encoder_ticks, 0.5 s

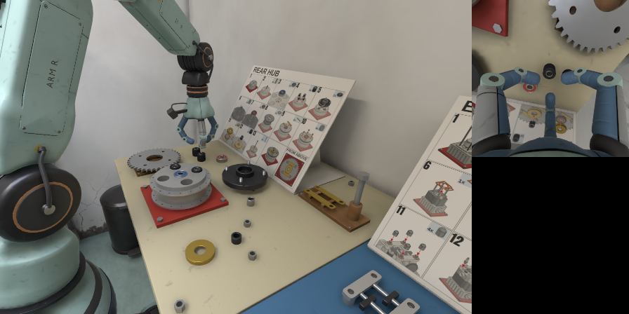R joints -29 5 110 -7 56 -42, 359 197 53, -1 0 -100, 26 97 0, 37, tips 0 -26 132, 23 13 132, -23 13 132. Torso joints 126. Base. Camera 66 -462 345, 49 76 -42, 84 -54 1
1713,2105,3294,1968,2680,1569,37,0,-26,132,23,13,132,-23,13,132,126,0,0,2048

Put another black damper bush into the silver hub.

1718,2141,3311,1964,2627,1492,37,0,-26,132,23,13,132,-22,14,132,126,0,0,2048
